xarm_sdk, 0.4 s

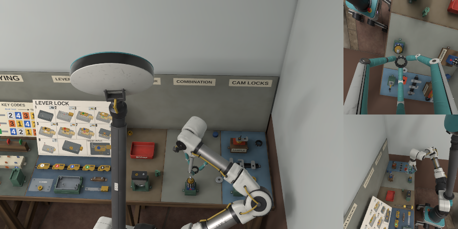R 507 -222 165, 1 -1 -100, 99 -13 1, 32, tips 0 -22 199, 20 12 199, -20 11 199. Base. Camera -489 -403 1668, 64 18 -74, 23 -97 -3
arm.set_servo_cartesian([506.9, -221.6, 165.3, 179.5, 0.5, 82.5])
arm.set_gripper_position(158)
arm.move_thumb(0.0, -21.6, 199.0)
arm.move_index(19.9, 12.1, 199.2)
arm.move_middle(-20.1, 11.2, 199.3)
base.move(0.0, 0.0, 0.0)

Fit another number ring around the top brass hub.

arm.set_servo_cartesian([489.7, -206.5, 149.5, 180.0, -0.2, 86.3])
arm.set_gripper_position(87)
arm.move_thumb(0.0, -14.8, 197.1)
arm.move_index(11.3, 6.3, 196.3)
arm.move_middle(-12.6, 7.2, 197.2)
